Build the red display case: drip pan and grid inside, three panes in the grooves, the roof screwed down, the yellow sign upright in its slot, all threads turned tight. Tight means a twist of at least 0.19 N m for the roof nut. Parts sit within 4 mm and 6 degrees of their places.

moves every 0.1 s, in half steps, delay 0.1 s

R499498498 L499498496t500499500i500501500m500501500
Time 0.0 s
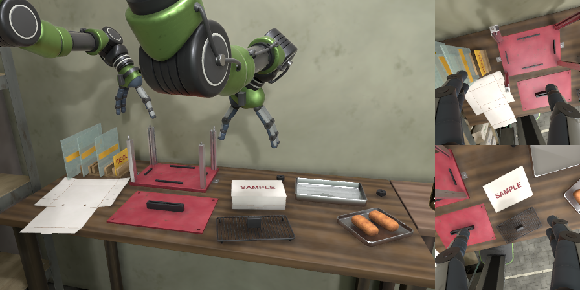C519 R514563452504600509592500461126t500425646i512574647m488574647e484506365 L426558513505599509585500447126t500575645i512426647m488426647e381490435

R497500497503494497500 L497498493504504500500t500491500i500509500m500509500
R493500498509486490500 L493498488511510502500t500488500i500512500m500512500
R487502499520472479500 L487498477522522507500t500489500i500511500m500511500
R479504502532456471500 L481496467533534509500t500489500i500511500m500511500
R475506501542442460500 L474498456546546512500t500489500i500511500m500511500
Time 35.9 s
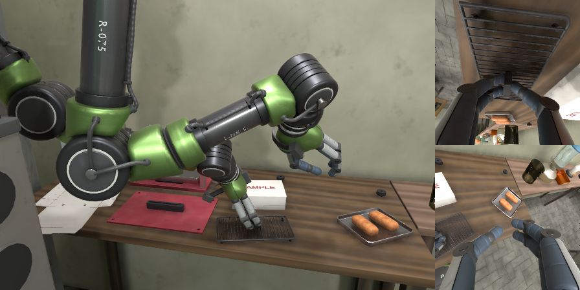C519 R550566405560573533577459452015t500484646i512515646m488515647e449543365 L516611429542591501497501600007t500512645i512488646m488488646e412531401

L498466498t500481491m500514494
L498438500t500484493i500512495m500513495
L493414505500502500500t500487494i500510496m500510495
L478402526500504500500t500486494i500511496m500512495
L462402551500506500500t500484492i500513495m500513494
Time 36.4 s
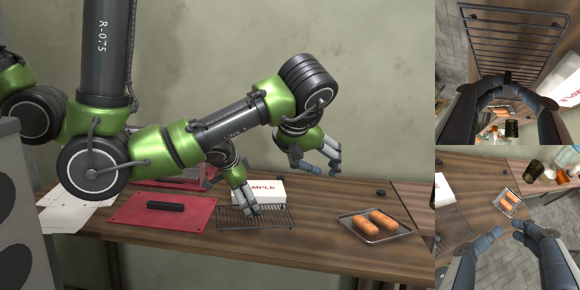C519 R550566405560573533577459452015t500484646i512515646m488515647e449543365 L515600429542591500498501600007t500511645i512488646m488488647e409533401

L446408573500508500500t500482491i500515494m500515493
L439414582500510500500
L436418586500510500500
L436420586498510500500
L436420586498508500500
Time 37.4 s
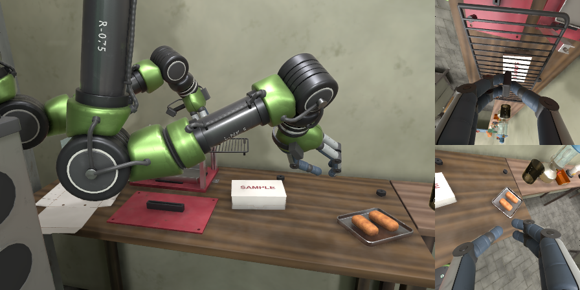C519 R550566405560573533577459452015t500484646i512515646m488515647e449543365 L488564468541591493512502599006t500511645i512488646m488488646e392539412

L425466603500510500500
L423476605498510500500
L421488607498510500500
L420496608500508500500
L420500608500508500500
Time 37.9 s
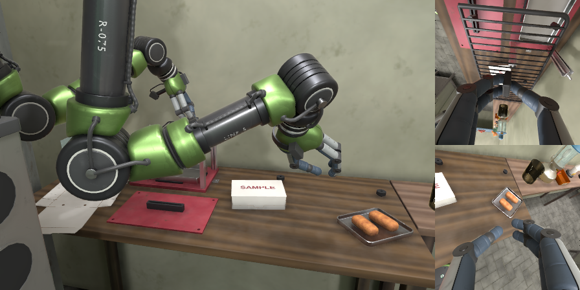C519 R550566405560573533577459452015t500484646i512515646m488515647e449543365 L473559489541591489519504598006t500511645i512488646m488488646e390538420

L421506605500508500500
L426526598500508500500
L436552586500508500500
L454584559
L473608533
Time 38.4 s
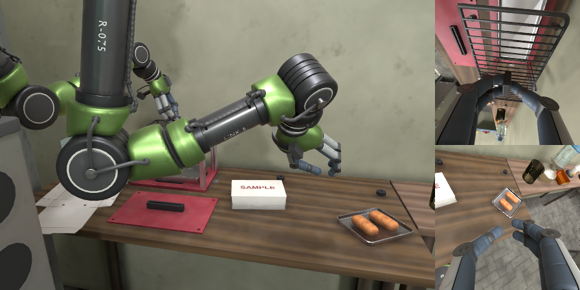C519 R550566405560573533577459452015t500484646i512515646m488515647e449543365 L457567512540591485526504596006t500511645i512488646m488488646e385535431

L488624510
L496628501502500500500
L498622498
L498610498t500483492i500515493
L498584498
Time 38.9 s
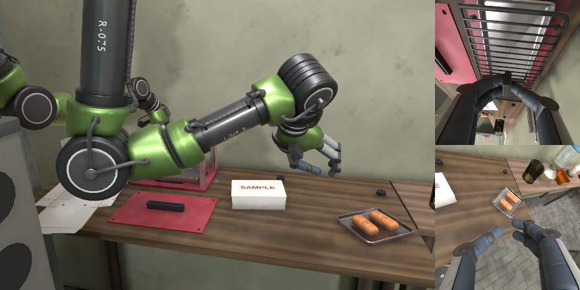C519 R550566405560573533577459452015t500484646i512515646m488515647e449543365 L456595514540591485527504596006t500511645i512488646m488488646e384535431

L500556498
L500528498
hold
hold
hold
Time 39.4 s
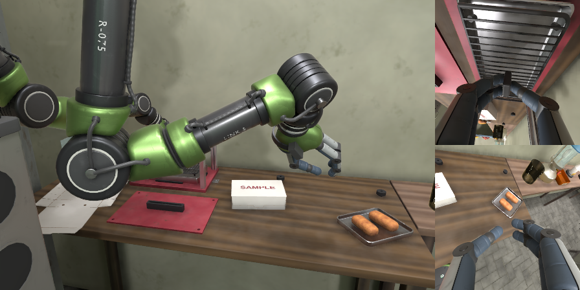C519 R550566405560573533577459452015t500484646i512515646m488515647e449543365 L456602514540591486526504596006t500511645i512488646m488488646e385534432

L498498498
L498500498498500500500
L496502499
L496504499496502499500
L496506499496502499500
L498506498
L498508498
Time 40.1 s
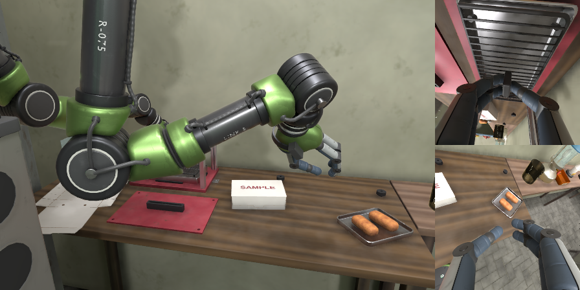C519 R550566405560573533577459452015t500484646i512515646m488515647e449543365 L455603514540590484527506596006t500511645i512488646m488488646e385534433

L498508500
L498510500
L498510500
L500510498
L500510498
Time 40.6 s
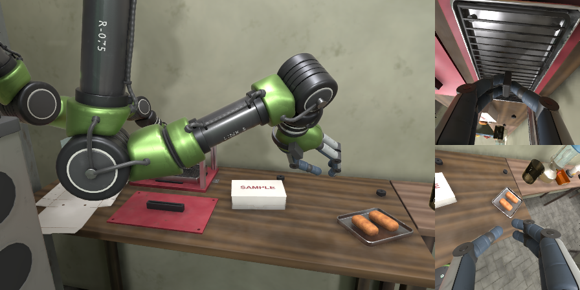C519 R550566405560573533577459452015t500484646i512515646m488515647e449543365 L455606514540590483527506596006t500511645i512488646m488488646e386533434

L499508496
L498504498
hold
hold
hold
Lt500488495i500512495m500512495
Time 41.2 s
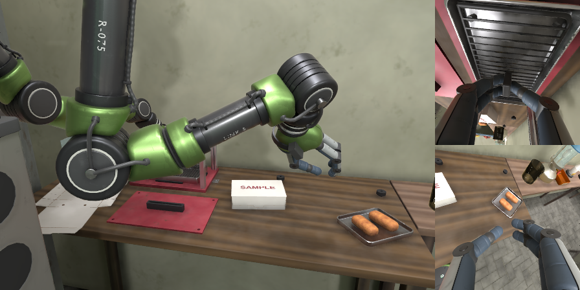C519 R550566405560573533577459452015t500484646i512515646m488515647e449543365 L455607514540590483527506596007t500512645i512487646m488487647e386533435

L498500498t500496499i500504499m500504499
Lt500501500i500499500m500499500
R498500500 L498496498t500502500i500498500m500498500
R500502512500500502500 L499486496t500503500i500497500m500497500
R501506528 L503468495t500499500i500501500m500501500
R503510552499498504500 L503440491498498500500t500500499i500499500m500499500
R501514575499498504500 L496418487496494501500i500501500m500500499
R495518598499498506500 L471402477494486503500t500501500
